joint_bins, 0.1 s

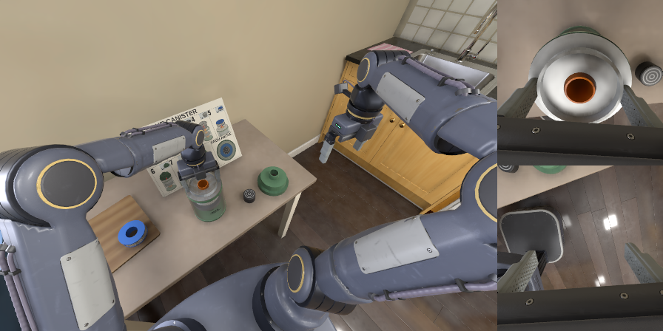R joints 29 -10 3 97 -18 84 -25, 293 -423 354, 0 0 -100, 0 -100 0, 110. L joints -34 49 -1 81 -18 62 43, 478 -45 177, 0 0 -100, 0 -100 0, 101. Torso joints 498. Base. Camera 43 -32 748, 59 -26 -76, -40 -92 0

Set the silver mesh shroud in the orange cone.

128 128 128 128 128 128 128 255 128 128 128 128 128 128 128 255 128 128 128 128
